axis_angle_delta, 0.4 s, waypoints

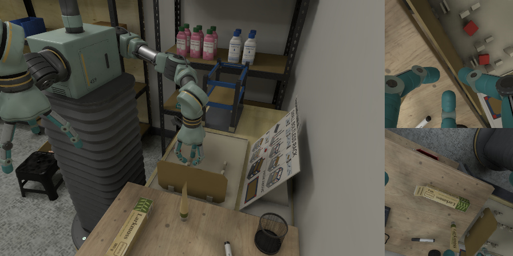R 308 -439 418, 0 0 -100, 0 100 0, 142, tips 0 -82 147, 71 41 147, -71 41 147. L 557 -117 207, 0 0 -100, -10 100 0, 26, tips 0 21 147, 18 -10 147, -18 -10 146. Base. Camera 798 -715 781, -31 77 -57, 92 39 3

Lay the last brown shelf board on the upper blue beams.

right position: 0.0 0.0 0.0; rotation: 0.23 -0.89 -0.40 0.1; thumb: 0.0 0.0 0.0; middle: 0.0 0.0 0.0
left position: 0.1 -0.2 -5.5; thumb: 0.0 0.0 0.0; index: 0.0 0.0 0.0; middle: 0.0 0.0 0.0
base: 0.0 0.0 0.0
